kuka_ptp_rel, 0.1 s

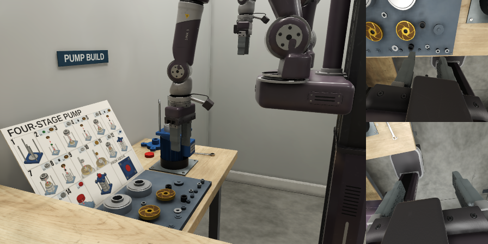R joints 25 -4 0 132 0 51 -29, 286 -294 1156, 1 0 -100, 6 -100 0, 94. L joints 12 14 58 98 2 11 -24, 333 247 889, -1 -1 -100, -16 -99 1, 44. Torso joints 778. Base. Camera -24 996 1180, 41 -88 -26, -91 -42 0

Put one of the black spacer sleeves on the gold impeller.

L: PTP_REL {A1 3.83, A2 2.93, A3 1.83, A4 -2.32, A5 4.98, A6 -2.57, A7 -9.85}
